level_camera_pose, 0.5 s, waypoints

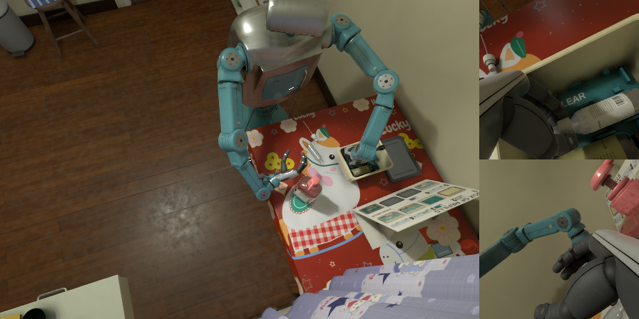R 279 1219 524, 28 -20 94, 92 -22 -32, 48, tips 15 15 125, 21 78 125, 4 79 126. L 589 1342 540, 38 89 -26, 42 -42 -80, 18, tips 15 -29 124, 21 -62 125, 4 -62 125. Base. Camera 2061, 3 93 38, 100 -3 0
R570805381528480594592478468048t500500500i500500500m500500500 L647835385538589474542458420018t500500500i500500500m500500500 B500500500

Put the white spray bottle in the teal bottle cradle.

R572803381557480580579487440048i500501500 L647835385538588474542458420021t500501500i500498500m500499500
